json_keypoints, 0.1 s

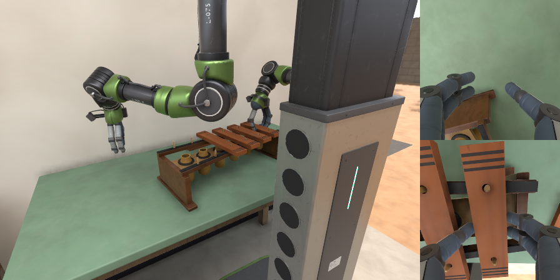R 322 -131 148, 0 -1 -100, 16 -99 1, 42, tips 0 -29 145, 12 30 147, -12 30 147. L 381 440 172, 0 0 -100, 96 -27 0, 44, tips 0 31 146, 12 -30 147, -12 -30 147. Base. Camera -420 466 475, 84 -40 -38, -45 -89 -4
{"right": {"points": [321.4, -129.5, 268.2, 316.9, -100.2, 147.9, 326.9, -161.7, 148.6], "thumb": [0.0, -29.5, 144.7], "index": [11.5, 29.9, 146.6], "middle": [-11.5, 29.9, 146.5]}, "left": {"points": [381.4, 439.5, 291.8, 411.9, 431.4, 171.7, 350.7, 448.4, 171.8], "thumb": [0.0, 30.9, 145.9], "index": [11.5, -29.9, 147.1], "middle": [-11.5, -29.6, 146.7]}, "base": [0.0, 0.0, 0.000]}

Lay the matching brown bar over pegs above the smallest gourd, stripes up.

{"right": {"points": [321.6, -129.7, 275.9, 316.5, -98.0, 155.4, 327.3, -164.4, 156.3], "thumb": [0.0, -32.5, 144.7], "index": [11.5, 32.9, 146.6], "middle": [-11.5, 32.9, 146.5]}, "left": {"points": [381.4, 439.6, 291.7, 411.8, 431.5, 171.6, 350.6, 448.5, 171.7], "thumb": [0.0, 30.8, 146.0], "index": [11.5, -30.4, 147.0], "middle": [-11.5, -29.7, 146.7]}}
